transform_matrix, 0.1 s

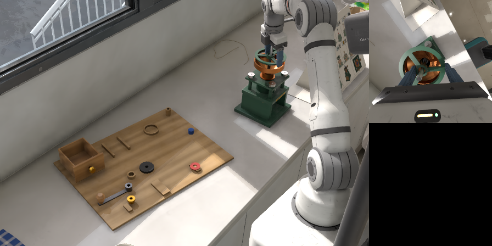R 540 -426 263, -6 -13 -99, -91 42 0, 73. Base. Camera -281 953 1233, 52 -57 -64, -73 -69 2
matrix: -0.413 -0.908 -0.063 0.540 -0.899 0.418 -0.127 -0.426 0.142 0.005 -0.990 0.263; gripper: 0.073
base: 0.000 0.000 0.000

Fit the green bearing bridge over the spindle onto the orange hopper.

matrix: -0.414 -0.908 -0.062 0.540 -0.899 0.419 -0.127 -0.426 0.141 0.003 -0.990 0.259; gripper: 0.063
